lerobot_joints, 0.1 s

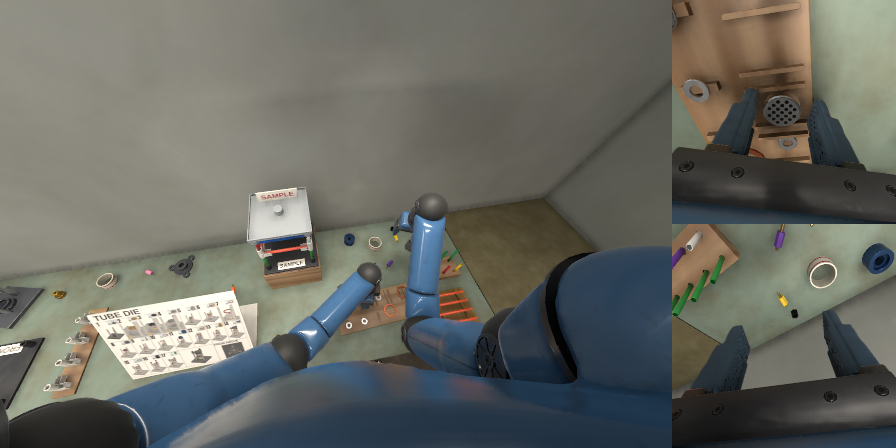R joints 17 8 121 0 -112 7, 485 -339 253, 28 -8 -96, 40 92 4, 73. L joints -54 21 64 2 -82 -52, 357 -177 30, -2 -5 -100, 96 -26 0, 50. Torso joints 785. Base. Camera 102 -14 902, 58 -11 -81, -19 -98 0
{"right_j1.pos": 16.9, "right_j2.pos": 8.2, "right_j3.pos": 120.8, "right_j4.pos": 0.0, "right_j5.pos": -112.2, "right_j6.pos": 6.9, "right_grip.pos": 77, "left_j1.pos": -53.7, "left_j2.pos": 20.5, "left_j3.pos": 63.5, "left_j4.pos": 2.3, "left_j5.pos": -82.5, "left_j6.pos": -51.9, "left_grip.pos": 53, "t1.pos": 785.4, "forward.pos": 0.0, "left.pos": 0.0, "turn_left.pos": 0.0}

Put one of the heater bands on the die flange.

{"right_j1.pos": 17.0, "right_j2.pos": 8.3, "right_j3.pos": 120.8, "right_j4.pos": 0.0, "right_j5.pos": -112.2, "right_j6.pos": 6.9, "right_grip.pos": 77, "left_j1.pos": -53.6, "left_j2.pos": 20.5, "left_j3.pos": 63.1, "left_j4.pos": 2.4, "left_j5.pos": -81.9, "left_j6.pos": -51.9, "left_grip.pos": 25, "t1.pos": 785.4, "forward.pos": -0.1, "left.pos": 0.2, "turn_left.pos": 0.0}
